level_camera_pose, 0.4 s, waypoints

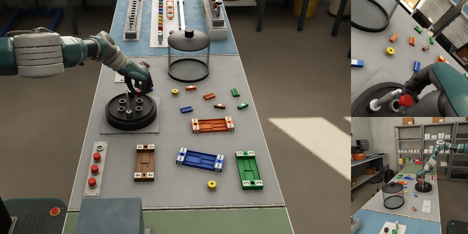R -131 743 1018, -2 100 2, 98 1 20, 14, tips 15 33 124, 25 62 125, 7 61 125, -10 42 56, -22 42 51. Base. Camera 832, 0 65 76, 100 0 0
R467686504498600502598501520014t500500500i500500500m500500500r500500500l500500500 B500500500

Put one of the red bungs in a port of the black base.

R467691504499600503598500519000t505535484i496481492m499484492r500501500
